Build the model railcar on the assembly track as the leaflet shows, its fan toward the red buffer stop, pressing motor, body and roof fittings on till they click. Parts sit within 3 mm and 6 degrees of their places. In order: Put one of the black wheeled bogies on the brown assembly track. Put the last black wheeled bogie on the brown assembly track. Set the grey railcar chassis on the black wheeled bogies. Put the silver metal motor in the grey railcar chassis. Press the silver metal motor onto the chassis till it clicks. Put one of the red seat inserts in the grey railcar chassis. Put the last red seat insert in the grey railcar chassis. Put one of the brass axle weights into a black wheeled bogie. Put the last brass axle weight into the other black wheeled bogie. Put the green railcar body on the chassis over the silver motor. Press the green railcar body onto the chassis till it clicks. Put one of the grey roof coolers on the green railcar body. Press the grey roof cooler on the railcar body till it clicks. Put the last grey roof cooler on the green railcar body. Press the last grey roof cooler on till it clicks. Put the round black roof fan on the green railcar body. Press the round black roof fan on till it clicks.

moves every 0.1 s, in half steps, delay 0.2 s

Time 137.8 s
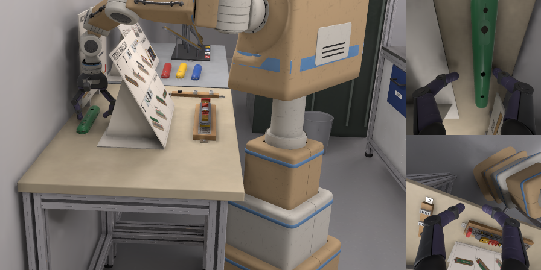C520 R541606704500600500533500406033t500475646i500525646e566513744 L415628652500600508400500499062t500546646i500467634e448534608

L493488495t500495491i500501493
L496490498503500500500t500500493i500499494
L499492498503500500500t500499494i500499497
hold
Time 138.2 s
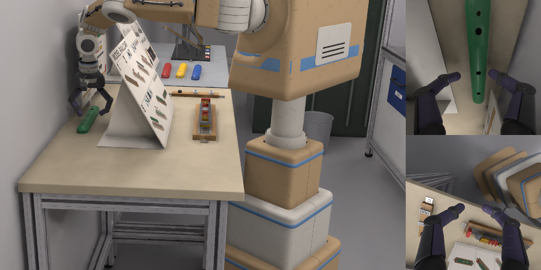C520 R541605703500600500533500406033t500475646i500525646e566513744 L413626652500599513400500499051t500537640i500469634e446533604

Lt500499497
Lt500497496
Lt500498501i500504499
Lt500499500i500501500
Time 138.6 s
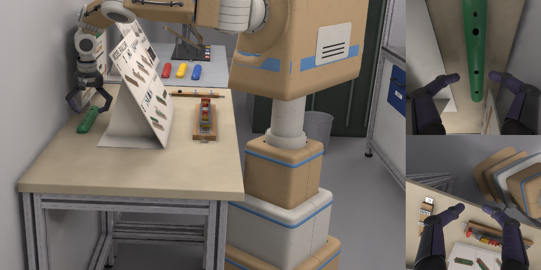C520 R541606704500600500533500406033t500475646i500525646e566513744 L412626652500599514400500499050t500535633i500468631e446533603

Li500502500
Lt500499498i500498500
L506498501
Lt500499498
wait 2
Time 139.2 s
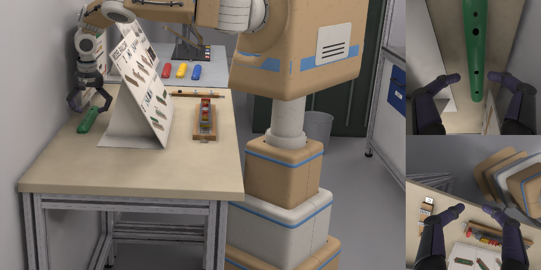C520 R541606704500600500533500406033t500475646i500525646e566513744 L412626652500599514400500499047t500533632i500469630e446533603

L504486499t500503506i500488516
L504474499t500509514
L507472499496500501500t500512515i500490513
L510476500492500499500
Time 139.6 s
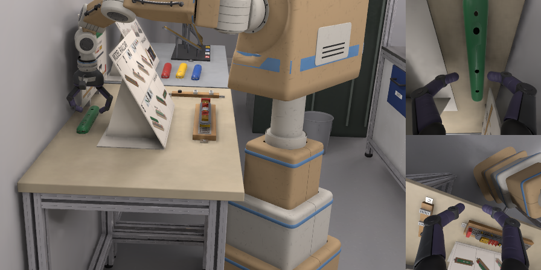C520 R541606704500600500533500406033t500475646i500525646e566513744 L413624652500599514400500499055t500534634i500462639e446533603

L510482500490498500500
L508490501492498499500t500501500
L506494501494500499500
hold
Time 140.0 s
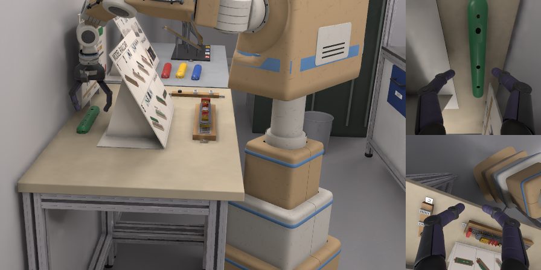C520 R541606704500600500533500406033t500475646i500525646e566513744 L414621652500600509400500498072t500544647i500456647e447530606

hold
hold
hold
L504512499
L504524499
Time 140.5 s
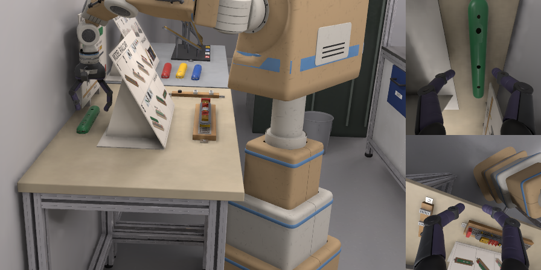C520 R541606704500600500533500406033t500475646i500525646e566513744 L414620652500600507400500499072t500544646i500456647e448530608

L504530499
L503524500
L504520499
L504512499
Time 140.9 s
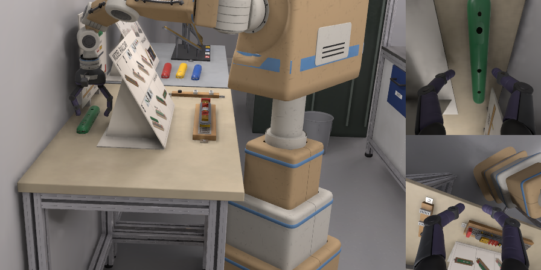C520 R541606704500600500533500406033t500475646i500525646e566513744 L414626652501600507400501499072t500544646i500456647e448533609

L504506499
hold
hold
hold
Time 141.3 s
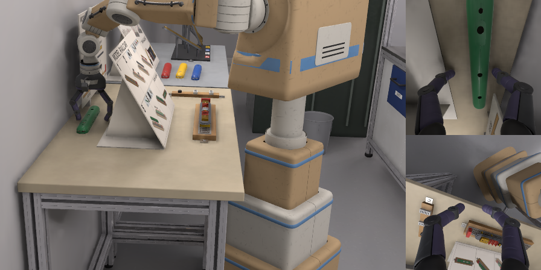C520 R541606704500600500533500406033t500475646i500525646e566513744 L414629652500600507400500499072t500544646i500456647e449535610

L514496499
L526496500
L532496498
L532498498
L530498499500500500500
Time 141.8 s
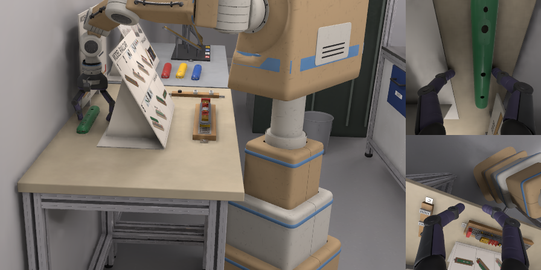C520 R541606704500600500533500406033t500475646i500525646e566513744 L416629653500600507400500499072t500545646i500456647e448535609

L526498497i500498500
L517498499i500497500
hold
Lt500498500
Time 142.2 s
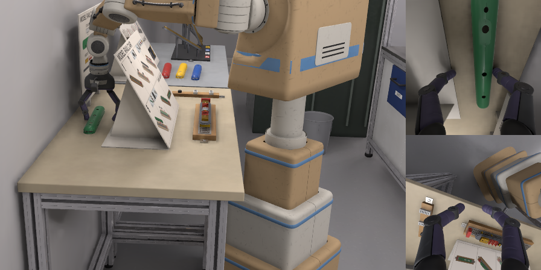C520 R541606704500600500533500406033t500475646i500525646e566513744 L421629652500600507400500499071t500545646i500458646e447534605

Li500496500
Lt500499500i500503492
L502494499498500501500i500510484
L497492500496500501500t500498500i500508493
L493488501494500499500t500493498i500503503
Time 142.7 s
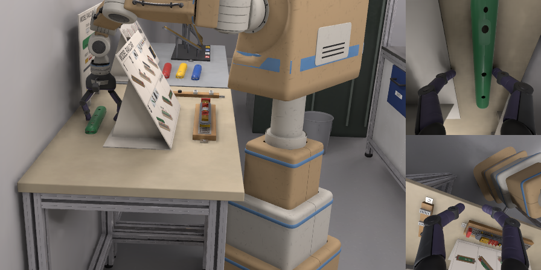C520 R541606704500600500533500406033t500475646i500525646e566513744 L422629652500600507400500499070t500545646i500458645e447534605

L491486502493500501500t500488493i500505504
L492486499494500502500t500498495i500501495
L494488499496500501500t500499492i500500493
L497492500496500501500t500501494i500498494
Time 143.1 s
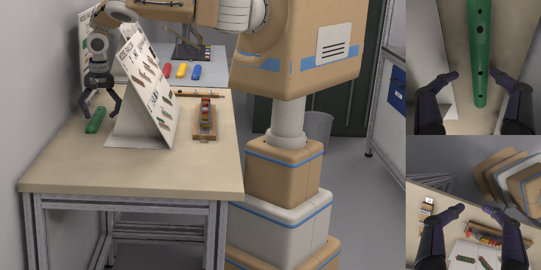C520 R541606704500600500533500406033t500475646i500525646e566513744 L420627653500600503400500499056t500538644i500465641e448533609

L499494498i500500496
Lt500499497
Lt500499498
Lt500498497
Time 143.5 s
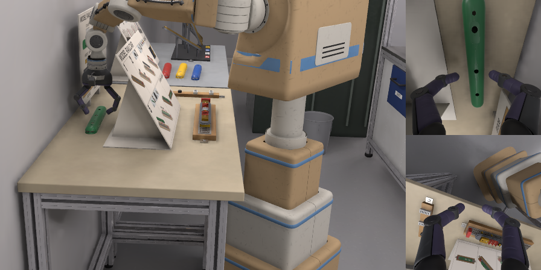C520 R541606704500600500533500406033t500475646i500525646e566513744 L418626653500600500400500499052t500536635i500467633e449533612

Lt500496496
L502498499t500498501i500503499
L499508498t500498499i500500499
L496520498500498500500t500499500i500503499
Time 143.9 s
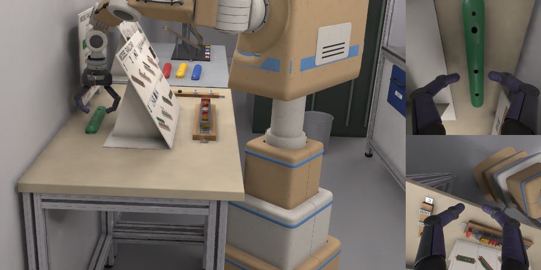C520 R541606704500600500533500406033t500475646i500525646e566513744 L418626653499600500400499499049t500534632i500468631e449533612

L496526498t500499497i500499500
L500524497500498500500t500500499
L503520498t500500499
L503516498
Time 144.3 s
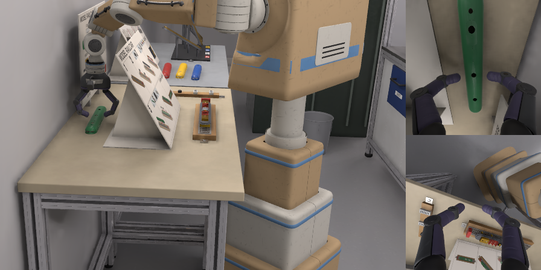C520 R541606704500600500533500406033t500475646i500525646e566513744 L417630653500600500400500498045t500532631i500470630e450536615

hold
hold
hold
Lt500496500i500504501
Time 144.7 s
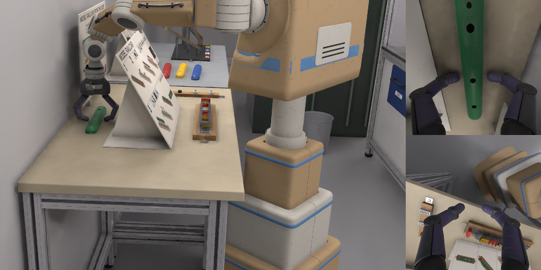C520 R541605704500600500533500406033t500475646i500525646e566513744 L417633653500600500400500497046t500532630i500469630e451539616

hold
Lt500494500i500504501
Lt500495500i500504500
Li500504500
Lt500497501i500504501
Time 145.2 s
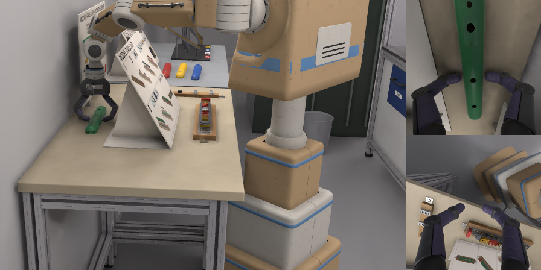C520 R541606704500600500533500406033t500475646i500525646e566513744 L417633653500600500400500497039t500528630i500472630e451539616

Li500504501
Lt500501500i500502500
Lt500498498i500507497
Lt500494496i500512494
Lt500493496i500513494
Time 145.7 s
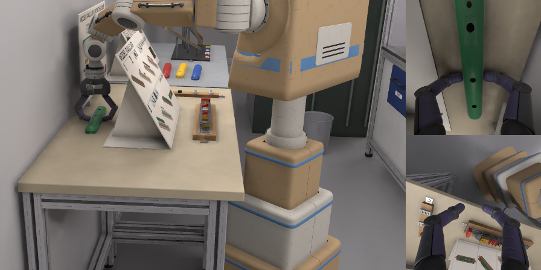C520 R541606704500600500533500406033t500475646i500525646e566513744 L417633653500600500400500497033t500525630i500475630e451539616

Lt500491497i500513495
hold
hold
L506488498i500513495
L508474497
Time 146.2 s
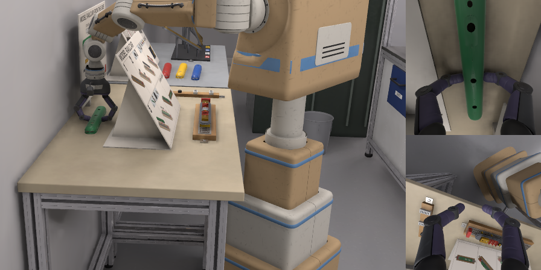C520 R541606704500600500533500406033t500475646i500525646e566513744 L417634653500600500400500497030t500524629i500477629e451539616

L508456494500502500500
L508440488500504500500
L506416482500508500500
L500396474499510498500
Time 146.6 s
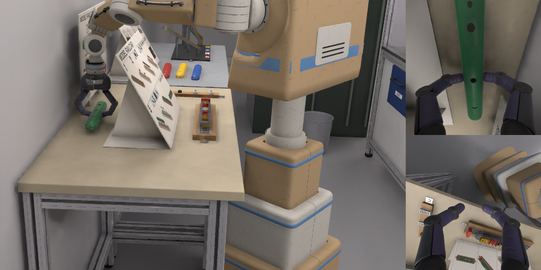C520 R541606704500600500533500406033t500475646i500525646e566513744 L417628652500600500400500498030t500524629i500477630e450536613

L495382468499512498500
L491378466499514498500
L493380465499514498500
L494376467499516498500e521424488
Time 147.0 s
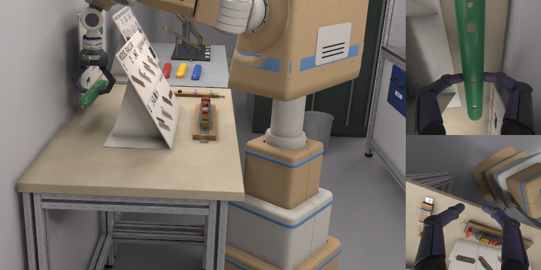C520 R541606704500600500533500406033t500475646i500525646e566513744 L416607647499600500400499506030t500524629i500477630e448522606

L500374464499520498500e529418492
L508378465499524498500e536418494
L525382470500530500500e540420489
L543384474498536501500e548418483
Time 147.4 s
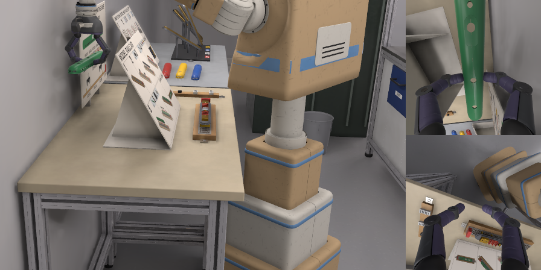C520 R541606704500600500533500406033t500475646i500525646e566513744 L414582640500600500402500519030t500524629i500477630e451506600

L568402479497542500500
L590418488499548498500
L607438497499554498500
L618452504499558498500
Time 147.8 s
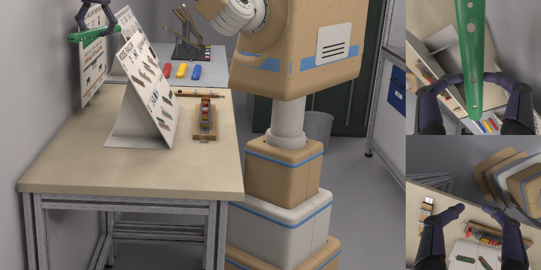C520 R541605703500600500533500406033t500475646i500525646e566513744 L424560635499600500411499545030t500524629i500477630e460489594

L620468512499560498500
L616478518499560498500
L609486521499562498500
L603490523499562498500
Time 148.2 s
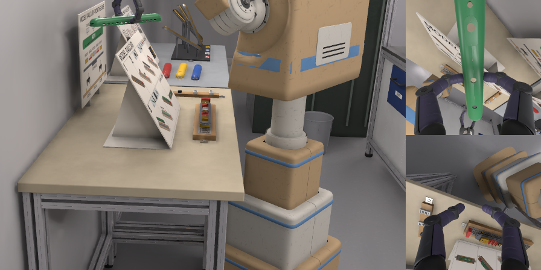C520 R541605703500600500533500406033t500475646i500525646e566513744 L448552636499600500437499577030t500524629i500477630e467480584

L591496525500562497500
L581502525499560496500
L571510525499560496500
L564518523500560497500
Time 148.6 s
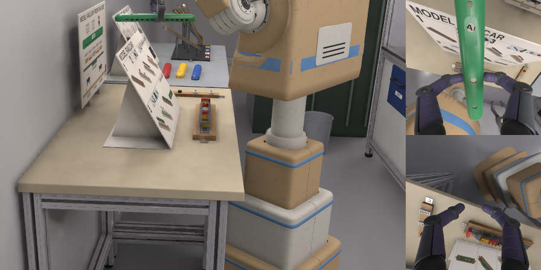C520 R541606704500600500533500406033t500475646i500525646e566513744 L467551641499600500476500597030t500524629i500477630e471477584

L559526522502562499500
L552534520502560499500
L545544518499560498500e496508534
L538554516499560498500e494512538
